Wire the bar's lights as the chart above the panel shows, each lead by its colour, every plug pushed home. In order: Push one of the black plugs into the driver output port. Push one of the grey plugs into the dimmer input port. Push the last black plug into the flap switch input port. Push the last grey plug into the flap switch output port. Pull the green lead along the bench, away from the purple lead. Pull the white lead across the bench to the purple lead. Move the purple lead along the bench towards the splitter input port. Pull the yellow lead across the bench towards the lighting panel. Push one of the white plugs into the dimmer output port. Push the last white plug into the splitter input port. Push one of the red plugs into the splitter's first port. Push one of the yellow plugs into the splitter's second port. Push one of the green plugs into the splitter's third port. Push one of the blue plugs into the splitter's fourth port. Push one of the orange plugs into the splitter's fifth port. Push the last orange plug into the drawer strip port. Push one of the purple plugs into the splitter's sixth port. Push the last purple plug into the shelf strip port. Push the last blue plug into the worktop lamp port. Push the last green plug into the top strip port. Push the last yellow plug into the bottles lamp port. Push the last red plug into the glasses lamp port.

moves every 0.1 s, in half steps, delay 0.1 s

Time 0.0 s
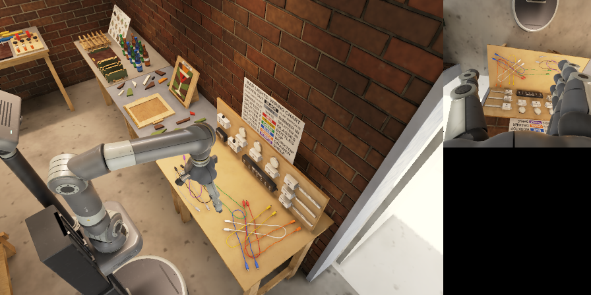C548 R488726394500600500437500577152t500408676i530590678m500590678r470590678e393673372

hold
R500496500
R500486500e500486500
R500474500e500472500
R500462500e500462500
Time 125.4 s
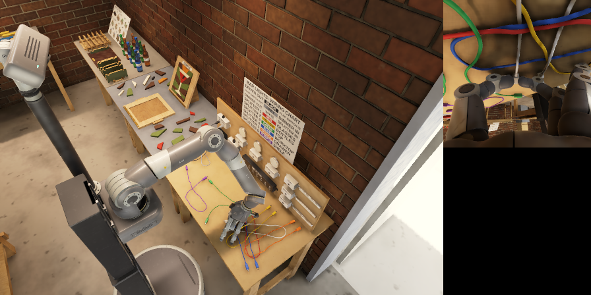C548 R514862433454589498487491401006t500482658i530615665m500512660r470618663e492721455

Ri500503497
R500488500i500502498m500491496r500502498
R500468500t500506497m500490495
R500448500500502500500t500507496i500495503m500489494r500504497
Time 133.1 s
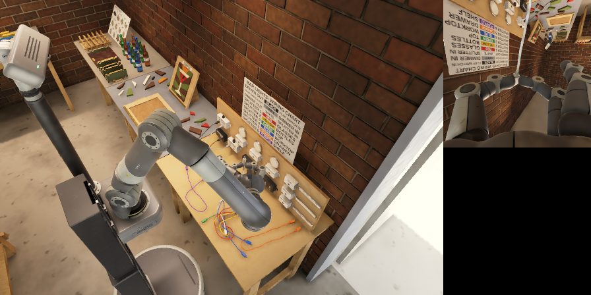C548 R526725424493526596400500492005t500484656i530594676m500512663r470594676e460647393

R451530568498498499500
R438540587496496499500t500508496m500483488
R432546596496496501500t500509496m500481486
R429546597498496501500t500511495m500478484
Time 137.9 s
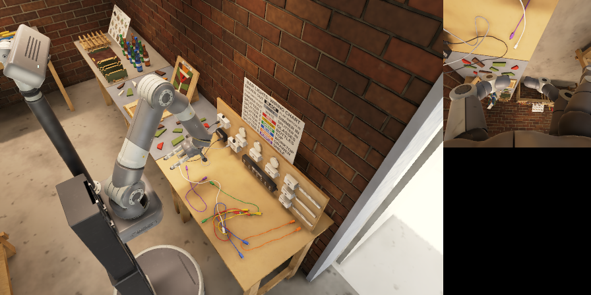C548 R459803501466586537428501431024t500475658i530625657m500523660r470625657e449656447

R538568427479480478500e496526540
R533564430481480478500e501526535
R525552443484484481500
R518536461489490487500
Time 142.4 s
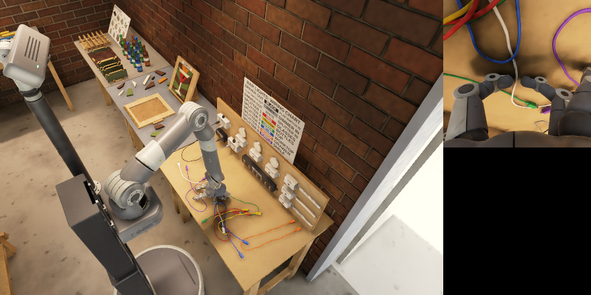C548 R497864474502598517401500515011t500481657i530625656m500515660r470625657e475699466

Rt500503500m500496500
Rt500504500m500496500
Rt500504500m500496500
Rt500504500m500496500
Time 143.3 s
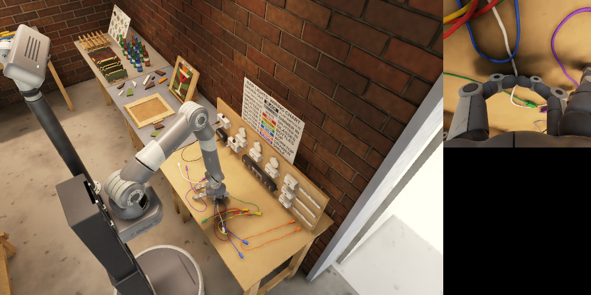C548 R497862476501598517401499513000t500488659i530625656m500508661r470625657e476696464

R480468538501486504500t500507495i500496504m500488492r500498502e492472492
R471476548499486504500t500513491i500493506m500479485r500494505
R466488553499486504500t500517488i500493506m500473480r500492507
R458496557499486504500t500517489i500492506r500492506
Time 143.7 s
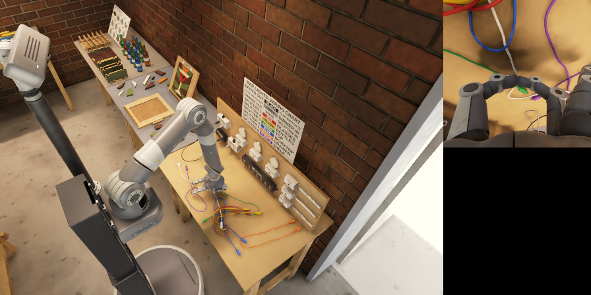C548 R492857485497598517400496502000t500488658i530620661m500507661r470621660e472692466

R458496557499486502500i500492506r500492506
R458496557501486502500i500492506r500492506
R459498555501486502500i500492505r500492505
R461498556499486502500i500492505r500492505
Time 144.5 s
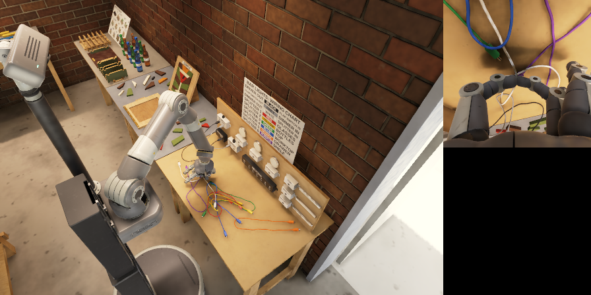C548 R473856510489598515402492481000t500489658i530601674m500507661r470602673e450695481

R474498537499492502500i500498501r500498501
R484498521502496501500i500497501
hold
Rr500498500
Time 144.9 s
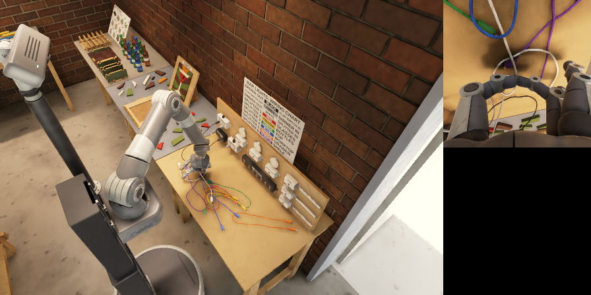C548 R468855517488598515403492475000t500489658i530597675m500507661r470600674e446696483

Ri500498501
Rr500498501
Rr500496502
hold
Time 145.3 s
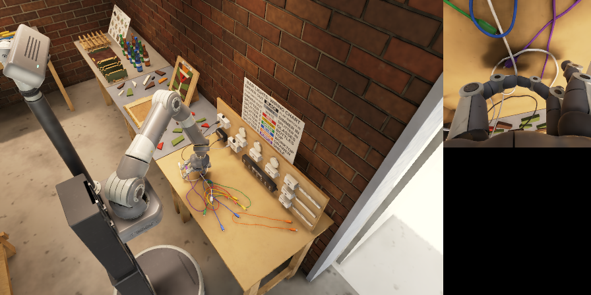C548 R469855517488598515403492475000t500489658i530595676m500507661r470598675e447696483

R500502500
R501510496r500499500
R502520492t500516489m500475481
R504522491t500507495i500508496m500486492r500508496
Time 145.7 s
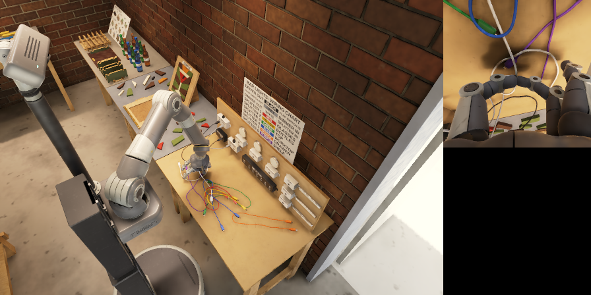C548 R469857516488598515403492475000t500489658i530594677m500507661r470594677e448698483

R504520491t500485509i500517491m500513507r500520489
R503512495t500473512i500528482m500532511r500519489
R501500498t500467511m500538512r500519487
R500482500t500470509m500526506r500514489
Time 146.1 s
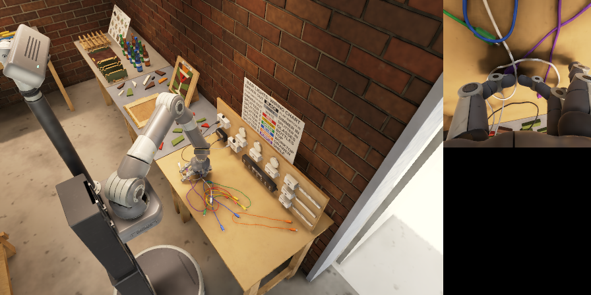C548 R469859515488598515403492475023t500480663i530617664m500526670r470612666e449699483

R504466501t500470506i500505496m500511502r500510492
R504448499t500482502
R503432495498504499500t500496500
R509432482498516499500t500505500
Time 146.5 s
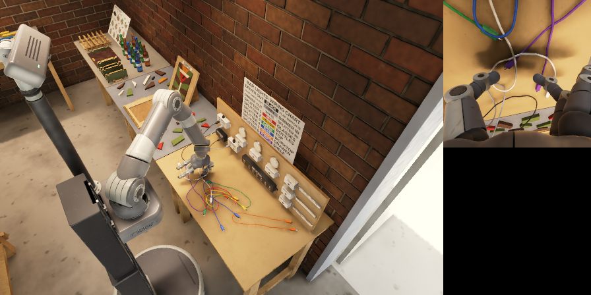C548 R470850515488598515403492476071t500449671i530623658m500543674r470625657e445690481

R523444469496530499500i500502498
R536464458494542498500t500504500
R540480450494550498500
R541486447494552498500
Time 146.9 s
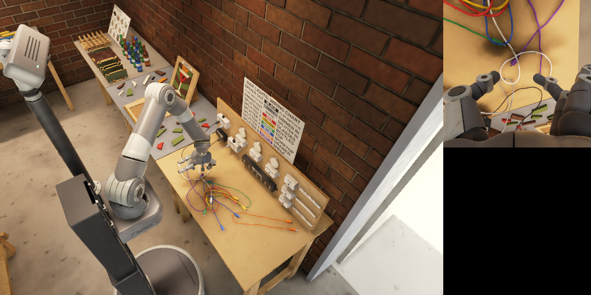C548 R475840507493599515400493502066t500454671i530623659m500544674r470625657e443681477

R541488447494552498500
R541488447494552498500
R543486447492552500500
R542486449492552500500
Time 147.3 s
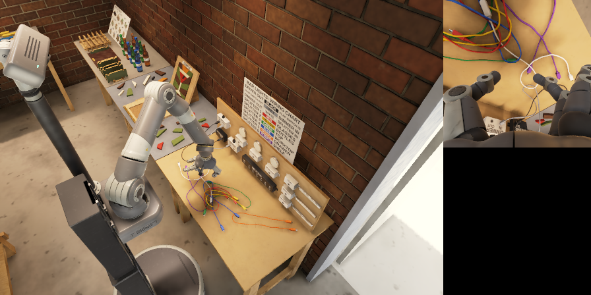C548 R485837495499599512409494541066t500454671i530623659m500544674r470625657e443679475

R542488449494552500500
R543488447494554500500
R543488447493552502500
R542488449493552502500
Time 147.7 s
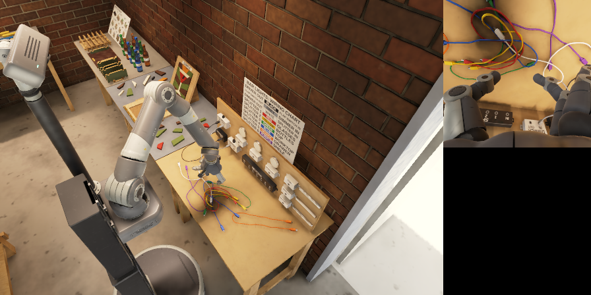C548 R494834484502600507433497575066t500454671i530623659m500544674r470625657e444679475

R542488449493552502500
R542488449495550505500
R540488450495548505500
R533492461495538503500
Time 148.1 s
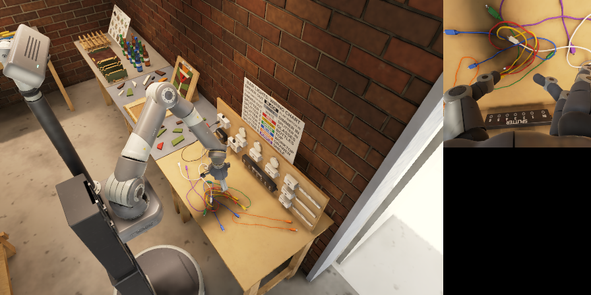C548 R504831472501600502467499594066t500454671i530623659m500544674r470625657e447681475

R521494474498526501500
R510496486499514502500
hold
hold
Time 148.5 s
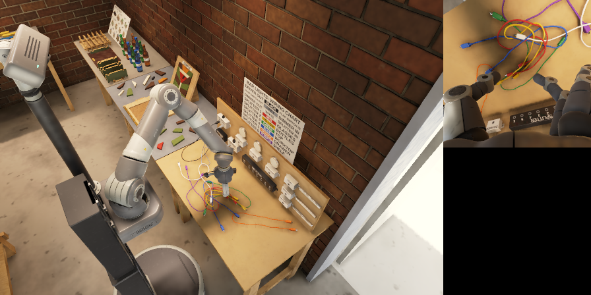C548 R507830467500600500484500599066t500454671i530623659m500544674r470625657e449682475

hold
R481516510502508501500t500503497i500502498m500496494
R463532515506522500500t500509491m500488486
R449540520513536499500t500512487m500489488
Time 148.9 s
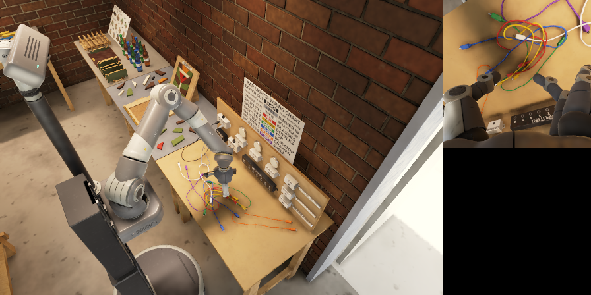C548 R505832469499600502489498599061t500456670i530622659m500540670r470625657e448682475

R445540521516546496500m500490493
R457526514515550491500t500505494m500491498
R472510505511552488500t500503498m500494499
R484500500508552486500t500502501m500495500
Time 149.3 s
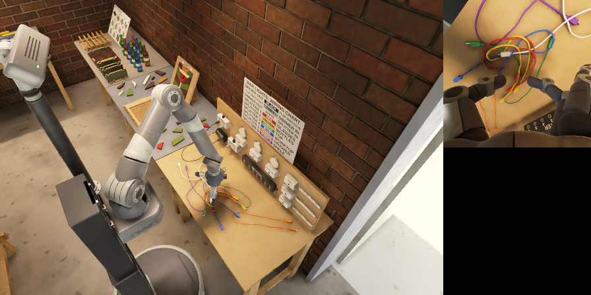C548 R495839473507599511524488596035t500469657i530622660m500527660r470625657e450680473

R488498499506552485500t500505502m500497500e453500521
R489496501505552483500t500504500m500499499
R491494502503554482500t500507498i500501499m500492496r500496504
R491494502501554482500t500504500i500503497m500499500r500499500
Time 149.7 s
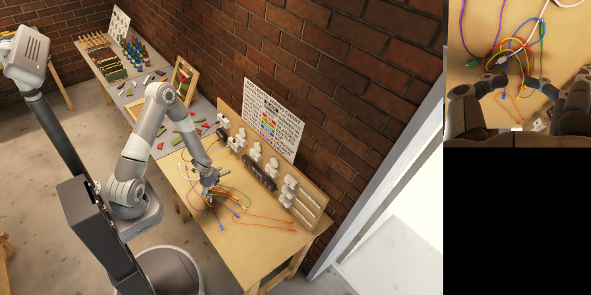C548 R493839472522597509558480579028t500472658i530622660m500523659r470625657e438681478

R491496502499554481500t500504498i500501499m500492497r500497502
R491496502496554483500t500499501i500504497m500503502r500502498
R493496504496554483500t500500501i500505496
R495498505494554484500i500503497
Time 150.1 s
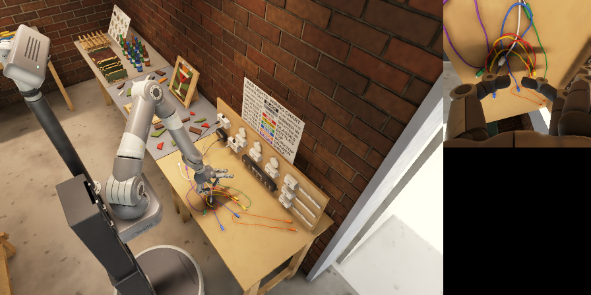C548 R491838472536593495582471549020t500475657i530622659m500519659r470623658e425683483

R495502505489552487500
R495514503485548496500i500501499
R498528499481544508500i500504497
R503540497481534518500e607528493
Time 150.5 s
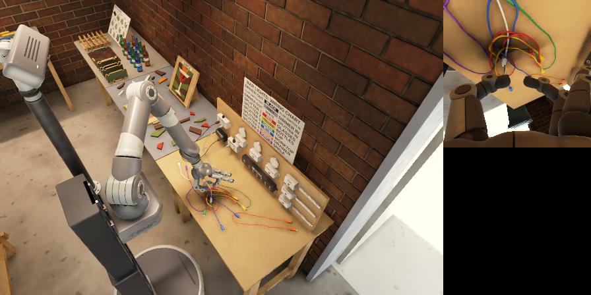C548 R490839472535590473593469517024t500475658i530622659m500522660r470625657e429688485

R505544495481526526500i500502498e619538486
R505540495485520527500
R502532499490514522500
R501518498495508513500
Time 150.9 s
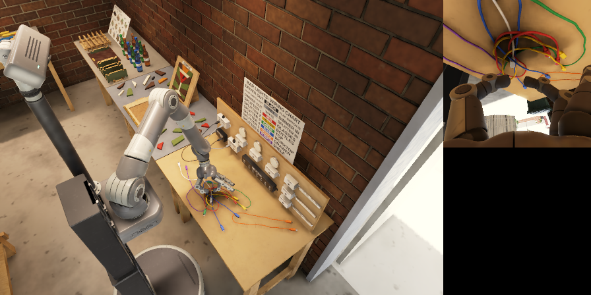C548 R489848471513589456599486501024t500475658i530625656m500522660r470625657e449696482

R501508498
hold
hold
R489482510502496501500
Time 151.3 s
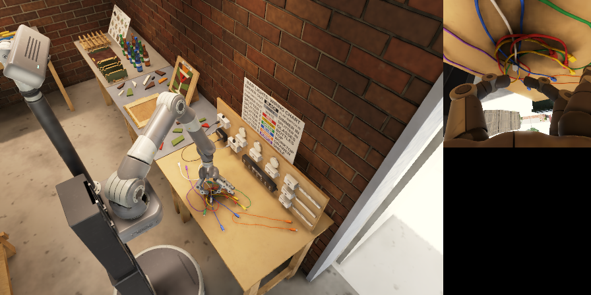C548 R489850471508589454599490499024t500475658i530625656m500522660r470625657e451698482

R476462523506490502500
R454446542509482504500
R433444557511476505500
R421456572513472505500
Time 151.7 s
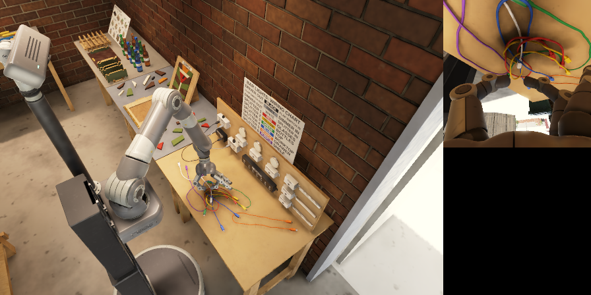C548 R482841478511591460599492509024t500475658i530625656m500522660r470625657e443686479

R413474579514468508500
R411494580514466510500
R411506580513468512500
R415516579513468512500
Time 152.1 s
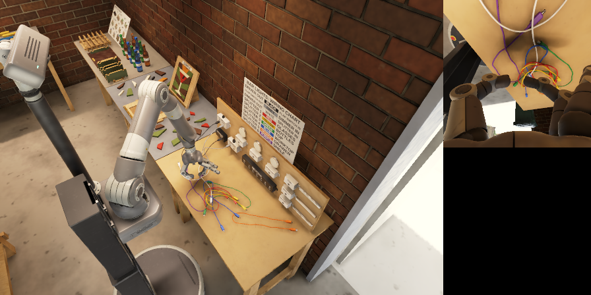C548 R463837495514595473595495532024t500475658i530625656m500522660r470625657e434681479

R421524574512470511500
R432540563510476511500
R443550551508484508500
R461550537505490505500
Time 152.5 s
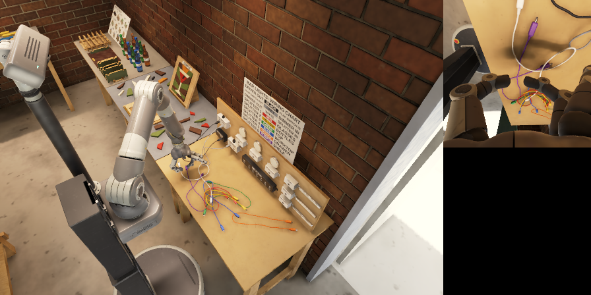C548 R446844511511598483586499550024t500475658i530625656m500522660r470625657e430687484

R477540523503494503500
R489524510
R498508501
hold
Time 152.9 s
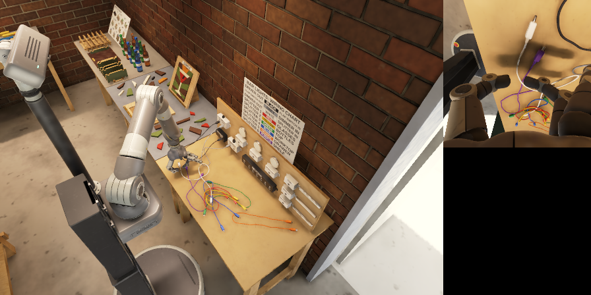C548 R442851515509598485584500554024t500475658i530625656m500522660r470625657e429692487

hold
hold
R505520495
R508540492
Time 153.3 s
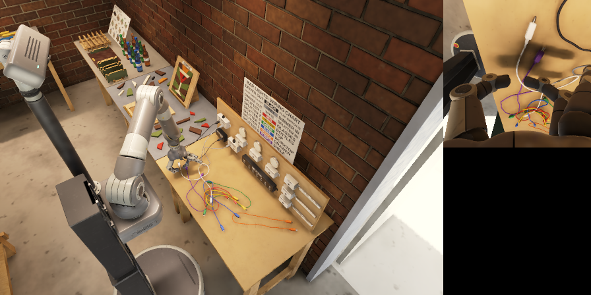C548 R442852515509598485584500554024t500475658i530625656m500522660r470625657e429694487

R508546492
R505542495
R503536497e508530510
R501530498t500504500m500496500e506524508
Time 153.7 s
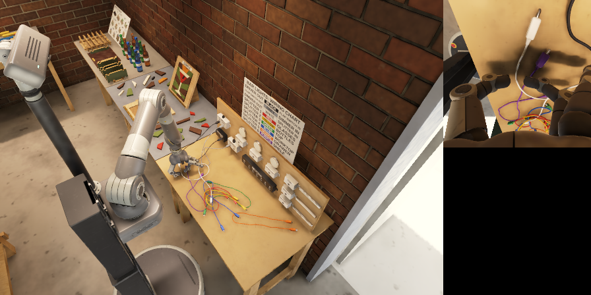C548 R443862514509598485584500554024t500475658i530625656m500522660r470625657e430702490

R501516498t500505500m500495500
Rt500505500m500495500
Rm500495500
R500502500t500503500m500495500
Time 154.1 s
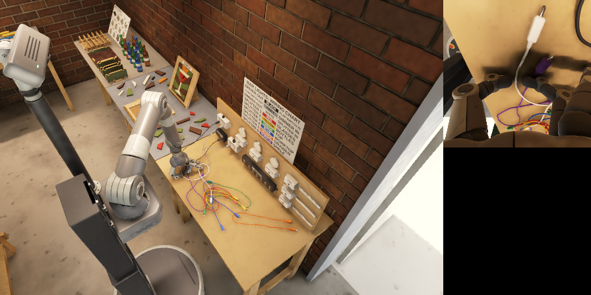C548 R443864514509598485584500554014t500480658i530626656m500518660r470625657e431703491

Rt500503500m500495500
Rt500503500m500495500
Rt500504500m500495500
Rt500504500m500495500
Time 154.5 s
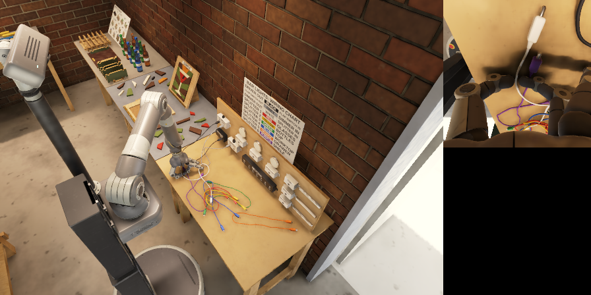C548 R443864514509598485584500554006t500483658i530626656m500512660r470625657e430703491

Rt500504500m500495500
Rt500504500m500495500
Rt500504500m500495500
Rt500505500m500499500
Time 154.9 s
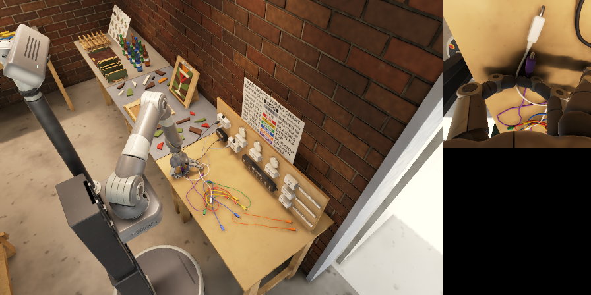C548 R443864514509598485584500554000t500486658i530625656m500508661r470625657e431703491

Rt500503498i500499501m500495497r500499501
Rt500509494i500494505m500485490r500494505
Rt500514490i500493506m500476483r500493506
R501498498t500515490i500493506m500475482r500492506
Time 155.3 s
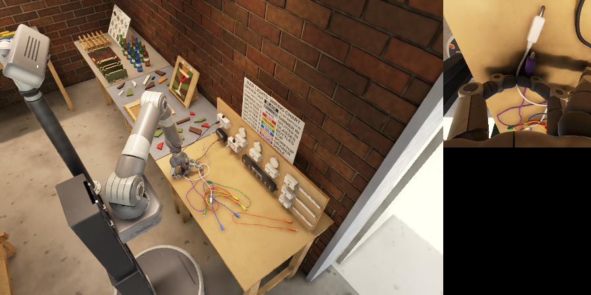C548 R444864514509598486584500554000t500488658i530624658m500507660r470621660e430703491

R503480497i500493506r500492506
R505462497i500492506r500492506
R509448498i500492506r500492505
R511440497t500512492i500492506m500480487r500492505
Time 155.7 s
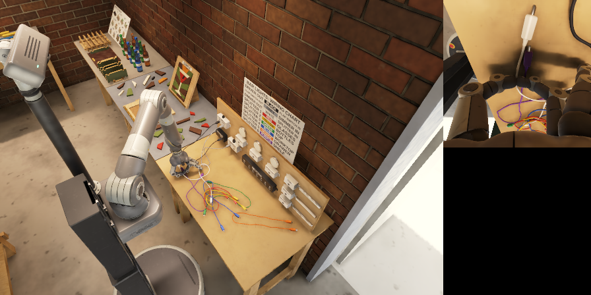C548 R444859514510599486584500554000t500488658i530616664m500506659r470612667e431697488

R515434491501502502500t500509495i500492505m500485491r500492505
R521426485505502503500t500508495i500492505m500487492r500492505
R530414471509504506500i500492505r500492504
R540404459512508509500i500492505m500486492r500492504
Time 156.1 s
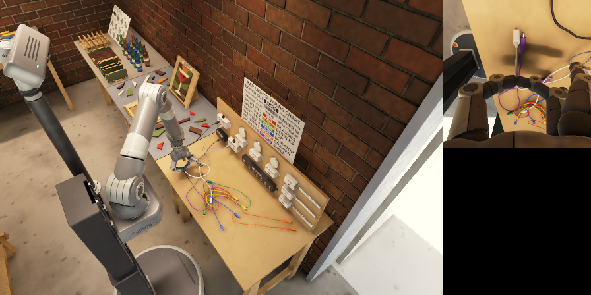C548 R448843511508599489585499553000t500488658i530606671m500507660r470602673e436681479

R548400452516510510500t500510494m500484490r500494503
R548400450516510510500t500512492m500480487
R546408452516508510500t500514491i500499500m500478485
R540418457514508510500t500515490m500476483
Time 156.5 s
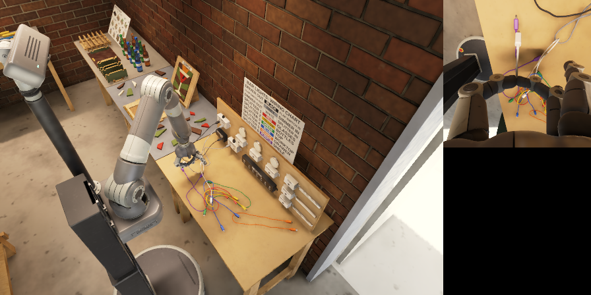C548 R458821501501600501588499547000t500488658i530599675m500506660r470595676e448661456

R537424460512508509500t500516490i500499500m500475482
R534428463512506509500i500497501
R534430465513506507500
R534432465513506507500i500497501
